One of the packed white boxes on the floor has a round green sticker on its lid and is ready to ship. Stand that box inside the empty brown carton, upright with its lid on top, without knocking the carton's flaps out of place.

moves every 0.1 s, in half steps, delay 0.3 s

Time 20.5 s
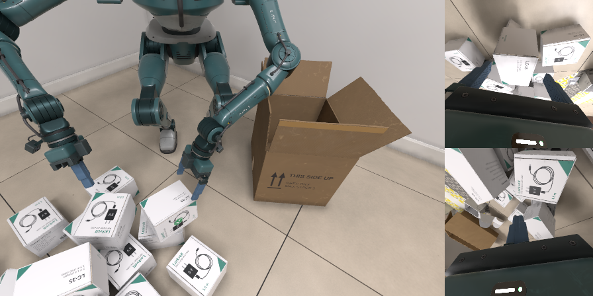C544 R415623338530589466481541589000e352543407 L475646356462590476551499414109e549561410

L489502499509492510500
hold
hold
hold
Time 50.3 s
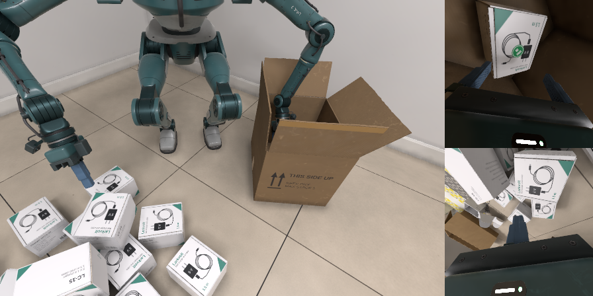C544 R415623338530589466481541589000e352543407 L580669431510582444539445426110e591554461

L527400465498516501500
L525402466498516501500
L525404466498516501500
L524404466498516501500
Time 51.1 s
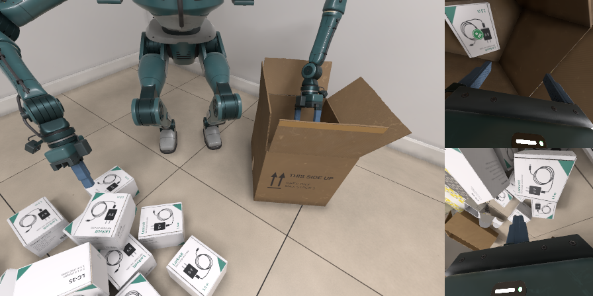C544 R415623338530589466481541589000e352543407 L591629418497582443521445419110e601517479

L525406457498516501500e489466526
L525406457498516501500
L528406452498516501500
L528410452498514501500
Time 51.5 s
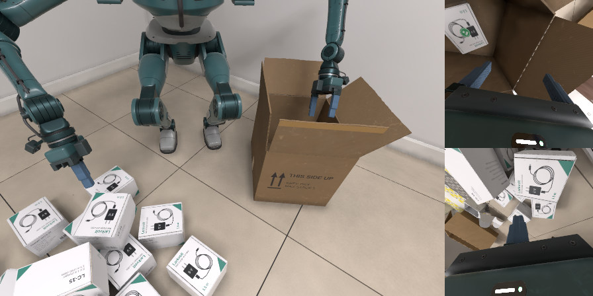C544 R415623338530589466481541589000e352543407 L596608410490581443511444418110e598507489

L529412450498516501500
L527418455498514501500
L516448470498510501500
L507480488
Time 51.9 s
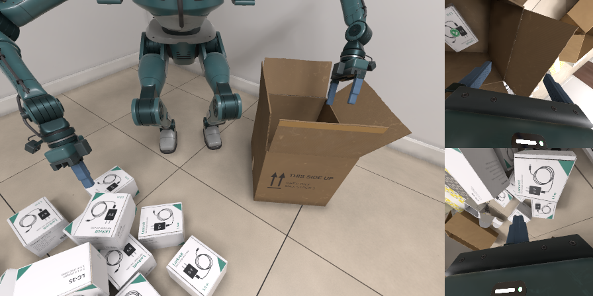C544 R415623338530589466481541589000e352543407 L602589401484581444502443418110e596503493

hold
hold
hold
hold
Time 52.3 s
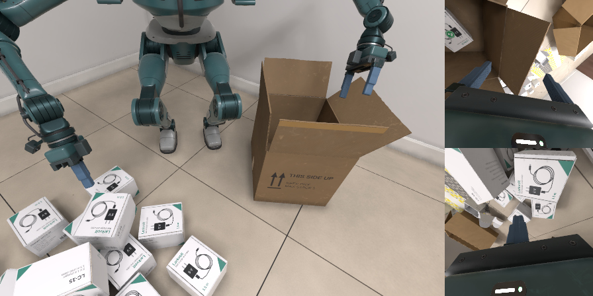C544 R415623338530589466481541589000e352543407 L605580395480581444497443418110e597504492

L498502501
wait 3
R500500500500500500540
R500500500500500500540
R500500500500500500540
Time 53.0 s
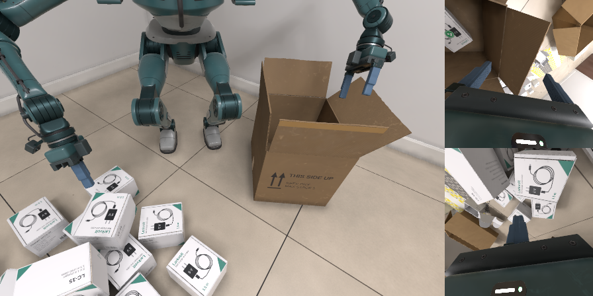C544 R415623338530589466481541589000e352543407 L605580395480580444497442418110e597504492

R500500500500500500540
R500500500500500500540
R500500500500500500540
R500500500500500500540
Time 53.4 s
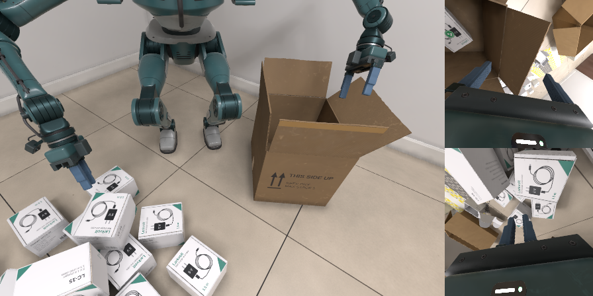C544 R415623338530589466481541589021e352543407 L605580395480580444497442418110e597504492

R500500500500500500540
R500500500500500500540
R500500500500500500540
R500500500500500500539
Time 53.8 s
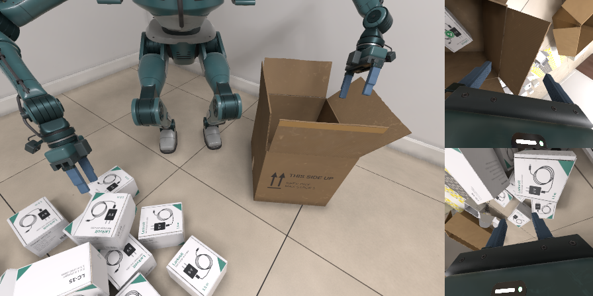C544 R415623338530589466481541589057e352543407 L605580395480580444497442418110e597504492

hold
hold
hold
hold
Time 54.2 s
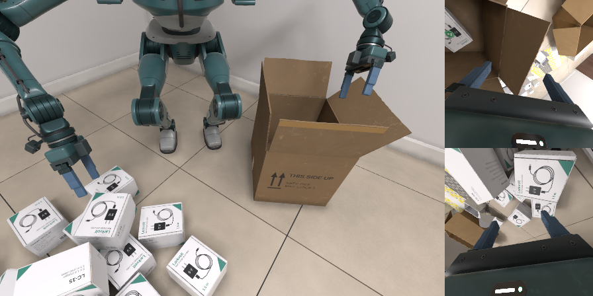C544 R415623338530589466481541589093e352543407 L605580395480580444497442418110e597504492

hold
hold
hold
hold
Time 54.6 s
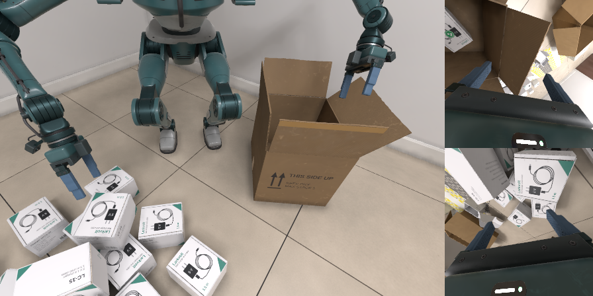C544 R415623338530589466481541589110e352543407 L605580395480580444497442418110e597504492

hold
hold
hold
hold
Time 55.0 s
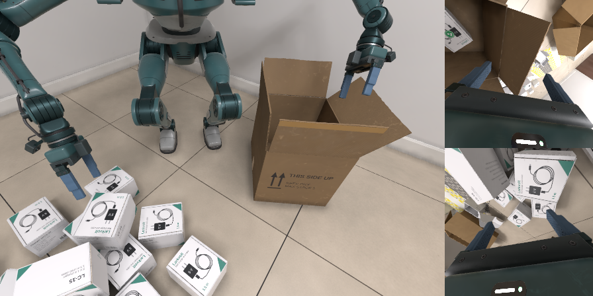C544 R415623338530589466481541589110e352543407 L605580395480580444497442418110e597504492

hold
hold
hold
hold
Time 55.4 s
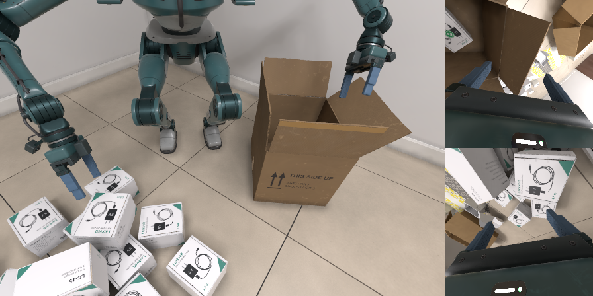C544 R415623338530589466481541589110e352543407 L605580395480580444497442418110e597504492

done
